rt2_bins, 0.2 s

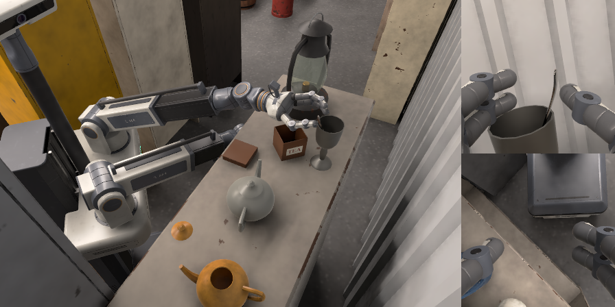R 445 -70 958, -45 -12 -88, -3 99 -12, 59, tips 0 -39 146, 12 37 147, -12 37 147. L 668 -335 1489, 54 -81 22, -78 -58 -24, 37, tips 0 28 145, 12 -26 147, -12 -27 147. Camera 300 -900 2069, 15 65 -74, 96 -27 -4

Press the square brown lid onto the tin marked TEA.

0 128 128 128 128 128 128 134 128 128 128 128 128 128 128 128 128 121 140 127 129 130 130 97 128 141 128 128 115 128 128 115 128
